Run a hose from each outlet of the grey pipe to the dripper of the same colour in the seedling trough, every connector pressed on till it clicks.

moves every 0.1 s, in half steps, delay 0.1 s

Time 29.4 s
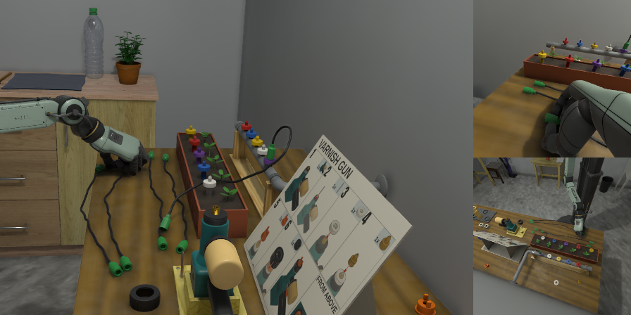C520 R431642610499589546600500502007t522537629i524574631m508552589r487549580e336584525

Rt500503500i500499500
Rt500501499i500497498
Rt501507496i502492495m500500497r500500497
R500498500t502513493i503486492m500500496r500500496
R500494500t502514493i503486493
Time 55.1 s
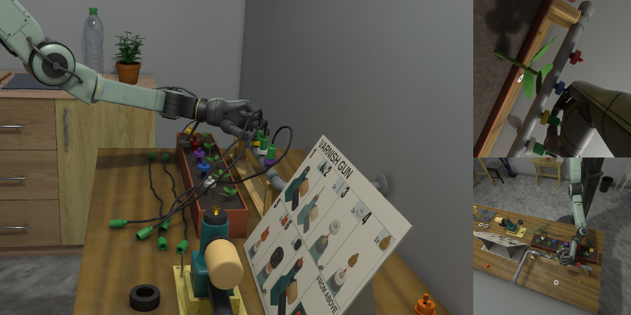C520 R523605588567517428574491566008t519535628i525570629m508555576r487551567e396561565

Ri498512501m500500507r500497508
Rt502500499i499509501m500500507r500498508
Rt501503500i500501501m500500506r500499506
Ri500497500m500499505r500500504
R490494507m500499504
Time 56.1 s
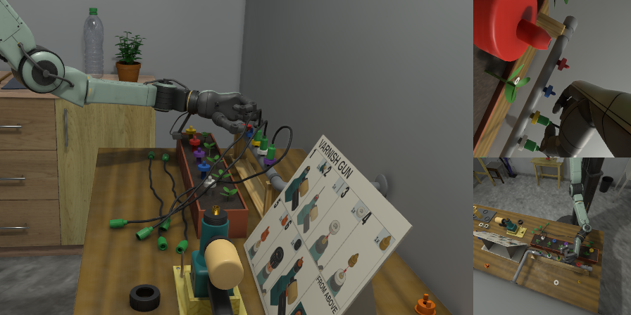C520 R516599593567518428574491566015t522532629i523581630m508552589r487548579e388567564

R470434515520504509500
R467436515527506511500
R461442514532508514500
R453458523534506515500
R444478531534506515500
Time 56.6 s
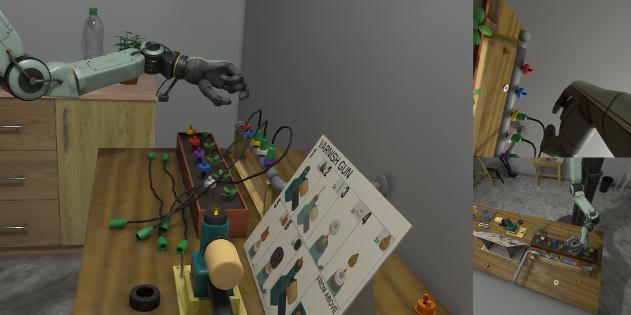C520 R505583598561539431578484560015t522532629i523581630m508552589r487548580e381571563

R441496531532508516500
R442510532532508516500
R442520532534508515500
R442524532534508515500
R447528531534508515500
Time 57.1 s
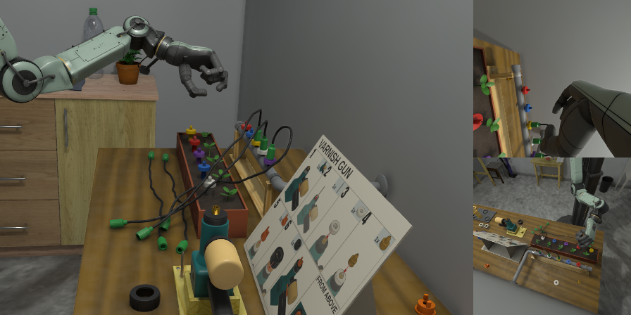C520 R488584608550568446584478550015t522532629i523581630m508552589r487548580e376572563

R448534530535508517500
R447538528535508517500
R448540527534508515500
R451542527532506516500
R453544526533506518500
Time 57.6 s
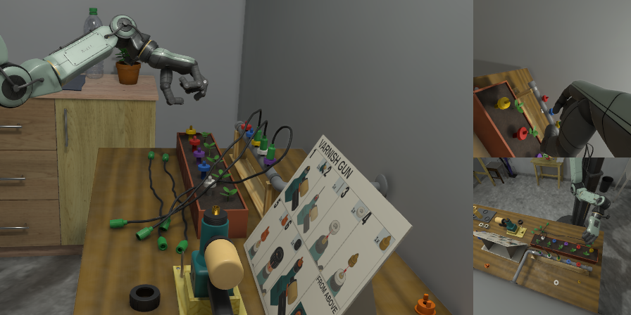C520 R473594617536588469590476536015t522532629i523581630m508552589r487548580e370575560

R454548521534506515500
R454550521534506515500
R455550523535506517500
R457552521535506517500
R458554520534506515500
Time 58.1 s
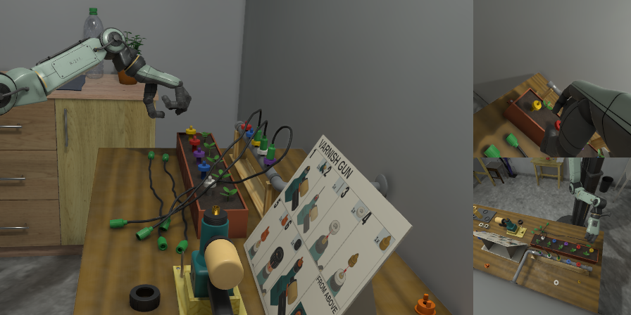C520 R459608626521598498595480523015t522532629i523581630m508552589r487548580e363579554

R460556519534506515500
R460562519534506515500
R461566517534506515500
R467570515527504511500
R474570511517502506500
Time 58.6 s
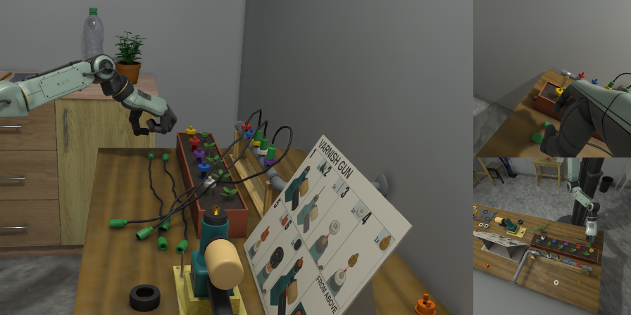C520 R447625633507596528599489512015t522532629i523581630m508552589r487548580e356582545

R484558507
R496538501
R500520500
hold
hold
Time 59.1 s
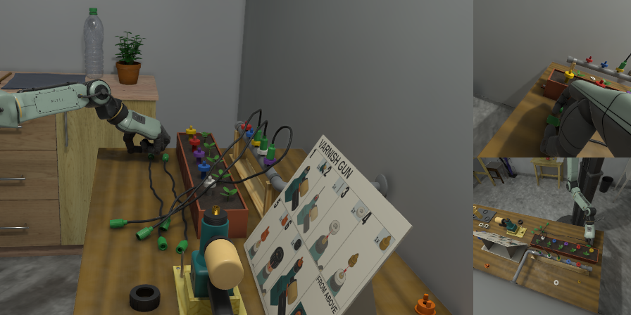C520 R444638634505593535599491510015t522532629i523581630m508552589r487548580e354582543

hold
hold
R504504504501502501500
R508510509
R510512510
R508510509
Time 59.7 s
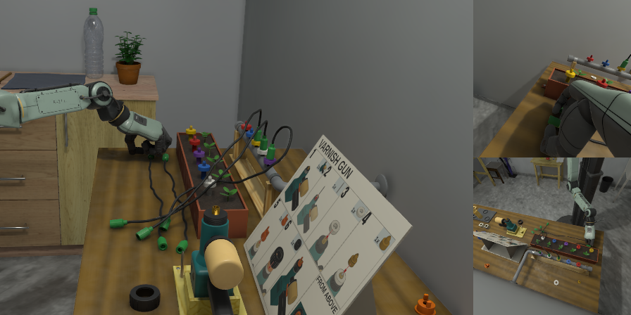C520 R445639636505593536599491510015t522532629i523581630m508552589r487548580e355582544

R507512504
R504512502
R503506494
R502502487
R500502483
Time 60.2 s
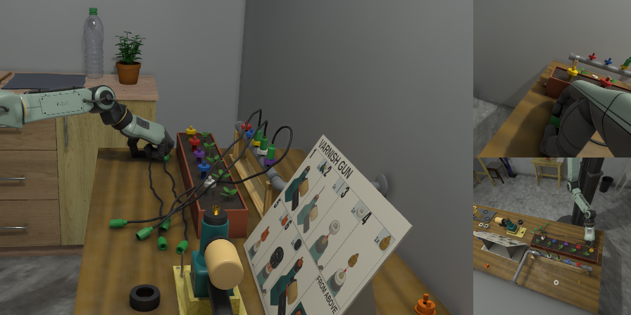C520 R446642636505593536599491510015t522532629i523581630m508552589r487548580e356582546

R500502486
R500504492m500500501
hold
hold
hold
hold
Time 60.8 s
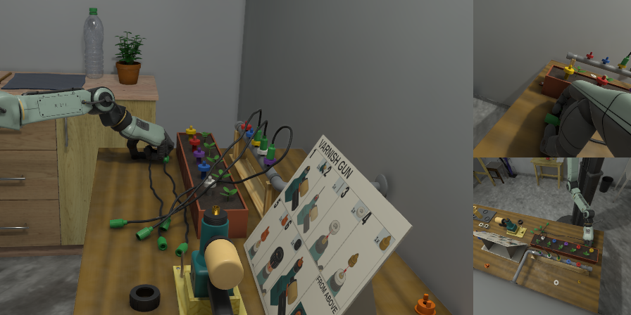C520 R446642634505593536599491509015t523532628i523581630m508552590r487548580e355582544

R499500499t499503500i500497500
Rt500505500i501495500
R500500500t500504500
Rt500503500i501495500
Ri500495500
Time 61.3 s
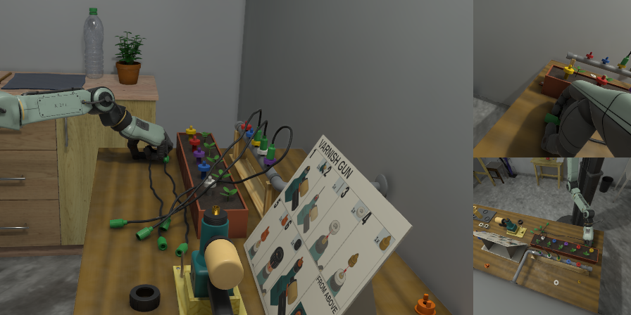C520 R446642633505593536599491509009t522536628i524576630m508552590r487548580e355582544

Ri500495500
Rt500502500i500495500
Rt500503500i500500499
Rt500501499i500497499m500500499
Rt501507496i502492495m500500497r500501497
